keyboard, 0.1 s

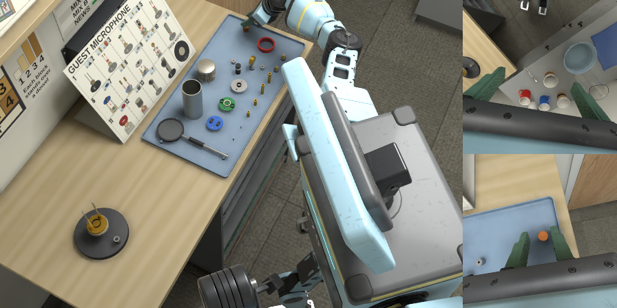R 63 1401 1317, -54 79 28, 46 0 89, 35. L -2 1010 222, 0 100 0, 24 0 -97, 110. Base. Camera 1464, 1 87 49, 100 -1 0

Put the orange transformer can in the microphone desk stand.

R> a1 f6 w1
